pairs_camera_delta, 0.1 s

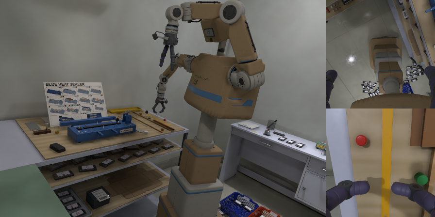R -43 42 1944, -15 96 25, -75 6 -66, 28, tips 0 -23 130, 0 22 131. L 16 -204 1078, -14 96 25, -35 -29 89, 126, tips 0 75 146, 0 -74 147. Base. Camera 600, 15 -96 -25

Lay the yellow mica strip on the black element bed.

R: position x=-11 y=+24 z=+3 rotation rx=+0.2 ry=-1.4 rz=-0.4 grip=+1 thumb thumb_x=+0 thumb_y=+0 thumb_z=+0 index index_x=+0 index_y=+1 index_z=+1 | L: position x=+1 y=+0 z=+0 rotation rx=+0.0 ry=+0.0 rz=+0.1 | base forward=+0 left=+0 turn_left=+0.0
